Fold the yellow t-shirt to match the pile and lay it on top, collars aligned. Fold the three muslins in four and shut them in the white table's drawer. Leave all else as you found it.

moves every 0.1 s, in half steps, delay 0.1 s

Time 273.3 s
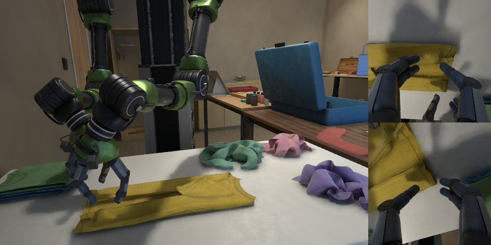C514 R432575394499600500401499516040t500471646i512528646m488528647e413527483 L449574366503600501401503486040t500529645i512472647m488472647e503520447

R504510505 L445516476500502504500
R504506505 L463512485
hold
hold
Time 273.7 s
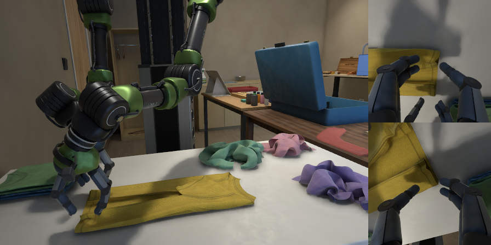C514 R433577395500600500401500517040t500471646i512528646m488528647e413527484 L440577362501600501401501487040t500529645i512472647m488472647e498515440

hold
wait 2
L502498501
hold
L502498501
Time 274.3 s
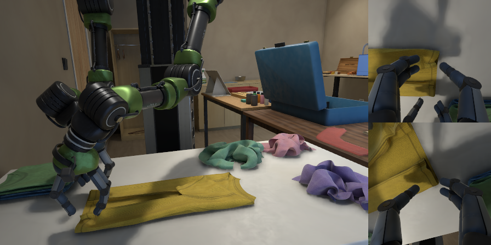C514 R433577395500600499401500517040t500471646i512528646m488528647e413527485 L440577362500600501401501487040t500529645i512472647m488472647e498515440

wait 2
R502508501502498496500t500501500m500499500 L501506503499500497500t500498500i500501500m500502500
R502516501501496494500t500506499i500496500m500495499 L501516503500500496500t500492498i500506499m500506499
R501522498502494492500t500503500i500497500m500496500 L500522504499500493500t500498500i500502500m500502500
R500522500502492492500t500505499i500496499m500496499 L500522504501498494500t500492498i500507498m500506498
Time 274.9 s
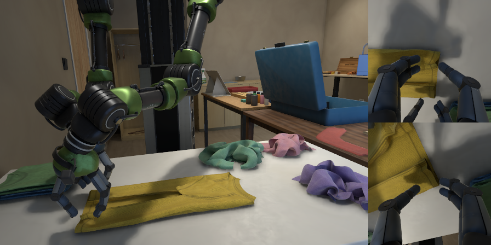C514 R433579395502600500401502515035t500474645i512526646m488526646e413527484 L440579362502600501401502487033t500524645i512475646m488475646e497515440

R503522499501492494500t500511497i500492498m500491498 L499522506501498494500t500502501i500499500m500500501
R504522502501492494500t500502500i500499500m500498500 L500520504501498494500t500502501i500500501m500500501
Rt500497501i500501501m500502501 L500514504t500503501
R502506501
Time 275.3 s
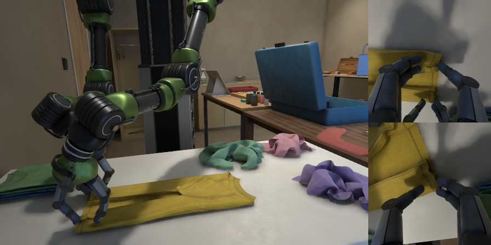C514 R433583394506600501401506510024t500480644i512522646m488520646e413527482 L440583362506600501401507486032t500525645i512476646m488476647e496514439

hold
hold
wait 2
R499502502 L502502501
R499504502 L502504501
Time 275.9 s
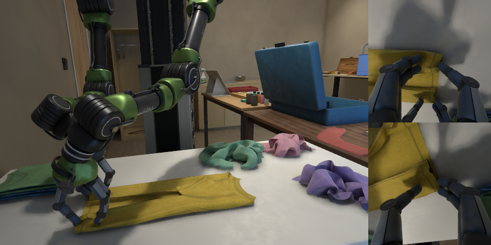C514 R433584394507600501401507510031t500475645i512524646m488524647e413527482 L440584362507600501401507486032t500525645i512476647m488476647e496513439

R501506503 L501506503
R502506501 L501506503
R502506501 L501506503
R502506501 L502506501
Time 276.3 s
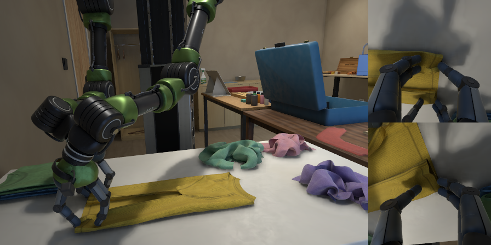C514 R433585394507600501401507510031t500475645i512524646m488524647e413527482 L440585362507600501401507486032t500525645i512476647m488476647e495513439

R501506503 L502506501
Rm500501500
L501504503m500500499
hold
Li500500499
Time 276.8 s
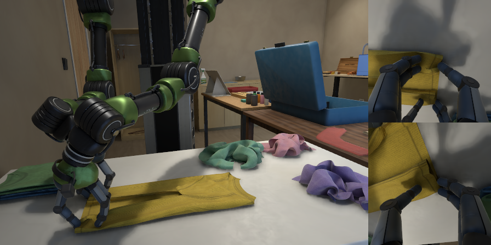C514 R433585394506600501401506510031t500475645i512524646m488523646e413527482 L440586362507600501401507486032t500525645i512476647m488476646e495513438

Rm500501501 Lt500501501
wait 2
R504504502t500504500i500495500m500497501 L505504503t500495500i500504500m500504500
R508504502m500496501 L510504503
R513504502t500504500 L513506505t500495500
R514504503t500504500i500495500m500496500 L513504505t500495500i500504500m500504500
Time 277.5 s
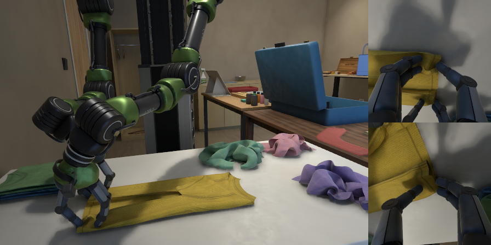C514 R434585394506600501401506510025t500479645i512520646m488521646e413527482 L441586362506600501401507486025t500520645i512478646m488479646e496513439

R514504503t500504500i500495500m500496500 L515504505t500496500i500504500m500504500
R513504505t500504500m500496500 L516504504t500496501i500503501m500503501
R513504505t500504500i500495500m500497501 L516504504t500496500i500503501m500503501
R513502505t500504500i500495500m500497501 L515504505t500495500i500503501m500503501
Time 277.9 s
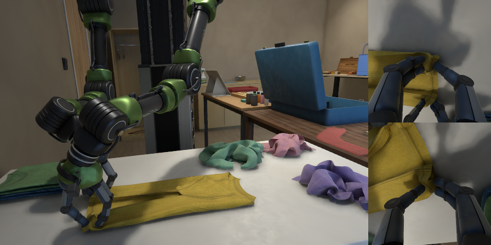C514 R436586394506600501401506510015t500483645i512516647m488516646e413527482 L443586363506600501401506486015t500515646i512483646m488484646e497514440

R512504504t500504500i500495500m500497501 L513506505t500495500i500504500m500504500
R510504503t500504500i500495500m500496501 Lt500495500i500505500m500504500
R505504503t500505500i500494499m500496500 Lt500494500i500505500m500504500
Rt500505500i500494499m500496500 L504506505t500499499i500505500m500504500
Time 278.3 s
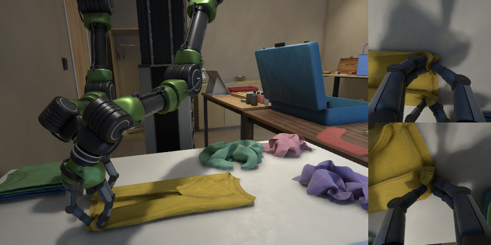C514 R437586394506600501401506510007t500487645i512511647m488512646e413527482 L444586363506600501401506486007t500512646i512487647m488488646e498515440

Rt500505500i500494500m500496501 Lt500500499i500505500m500505500
Rt500506500i500494500 Li500506500m500505500
R503506504t500501499i500493499m500496500 L503506504i500506500m500505500
Rm500494500 Li500502499m500506499
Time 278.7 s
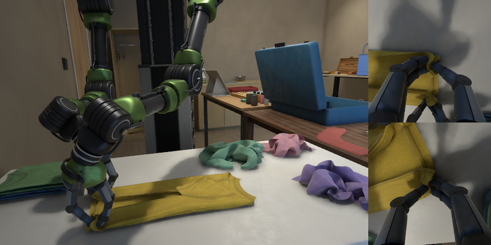C514 R438585394507600501401506510002t500490647i512509648m488509647e413527482 L444586363507600501401507486006t500513646i512490648m488490647e498515440

R501506503i500497498 L501506503m500507500
Rm500494500 Li500503499m500502499
Rt500507497i500493497m500497498 Lt500489495i500510496m500508496
Rt500517492i500486494m500491494 Lt500481491i500517493m500515492
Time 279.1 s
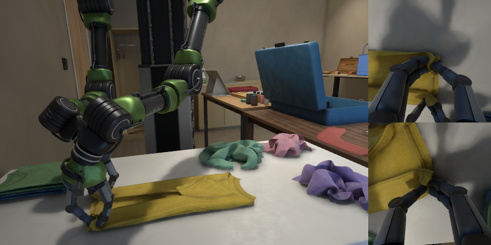C514 R438585394507600501401506510002t500487646i512507647m488505647e413527482 L444585363507600501401507486005t500514646i512491647m488491647e498515440

Rt500525487i500480490m500485491 Lt500475487i500520490m500520490
Rt500526486i500480490m500483491
Rt500524487 Lm500518491
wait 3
R506486505499500502500 L506486505498500504500
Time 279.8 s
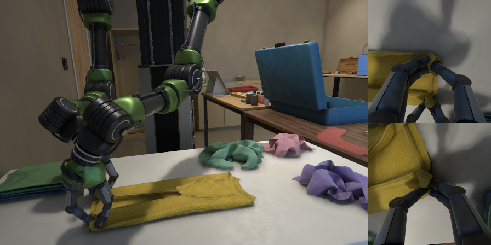C514 R438586394507600501401507510000t500490645i512504646m488504645e413527482 L444586363507600501401507486001t500511645i512493646m488494646e498515440

R510468507497500505500 L512468506498498508500
R516452508495500509500 L519452507498498513500
R521444508495500509500 L521444506498498513500
R524442510495500511500 L526440506497498514500
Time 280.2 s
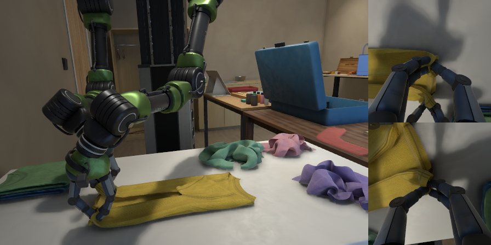C514 R439580395503600499401503510000t500491645i512503646m488504645e414527483 L446580363501600500401501485001t500511645i512493646m488494646e500517443

R527440509495500511500 L528440507497498514500
R529438508495500511500 L530438507497498514500
R534438508495498509500 L535438507496498512500
R540436509498498508500 L540438509496498512500
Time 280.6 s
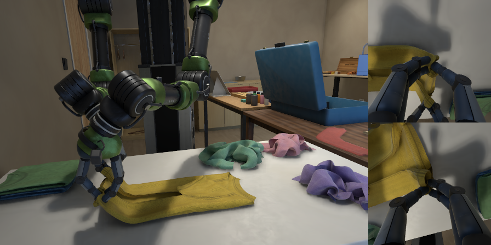C514 R444569396497600496401497510000t500491645i512503646m488504645e415527485 L451569364493600498402492484001t500511645i512494646m488494646e505520448

R544436511498498508500 L546436512496498512500
R548438511497500510500 L550438512496498512500
R554442514495498509500 L553440511496498512500
R556448513496498507500 L556448513496498512500
